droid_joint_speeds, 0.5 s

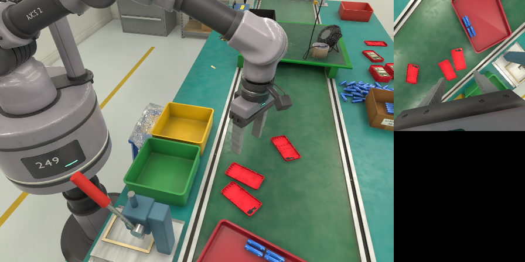R joints -49 57 60 -21 75 14, 429 457 262, 0 0 -100, 24 -97 0, 73. Torso joints 231. Camera 773 115 736, -64 36 -68, 50 87 -1

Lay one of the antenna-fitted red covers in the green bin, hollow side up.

[0.00, 0.00, 0.00, 0.00, 0.00, 0.00, 0.34, -0.080]
